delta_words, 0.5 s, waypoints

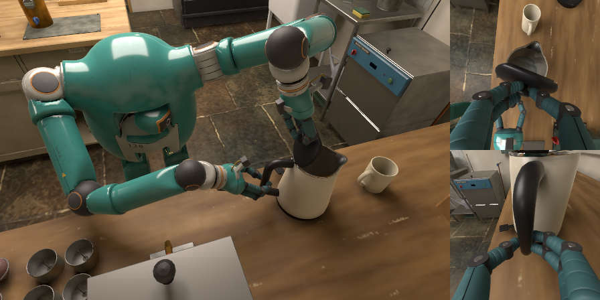R 124 644 456, 82 50 29, 33 1 -94, 15, tips 0 -16 145, 12 18 146, -12 16 146. L 196 457 455, 35 94 1, 33 -11 -94, 9, tips 0 14 145, 12 -10 144, -12 -14 146. Camera 1622, 2 75 66, 100 -3 0

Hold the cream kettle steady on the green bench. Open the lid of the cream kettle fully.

R up 1 near 2 cw 1 close 14t500528484i500477490m500478490 L left 15 down 6 near 1 tipright 10 close 9t500491496i500503500m500507498
